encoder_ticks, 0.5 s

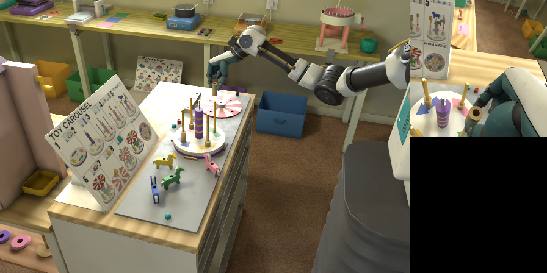R joints 34 39 75 45 -73 18, 581 -473 1040, 10 36 -93, 94 -34 -3, 8, tips 15 29 124, 16 59 126, 7 44 69, -10 41 62, -21 40 56. Torso joints 449. Base. Camera 269 665 1652, 24 -78 -58, -96 -29 0
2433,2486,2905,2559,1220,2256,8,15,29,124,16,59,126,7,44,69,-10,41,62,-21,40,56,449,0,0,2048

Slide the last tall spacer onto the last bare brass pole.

2420,2483,2896,2561,1239,2247,0,16,32,124,16,56,125,7,44,69,-10,41,62,-21,40,56,449,0,0,2048
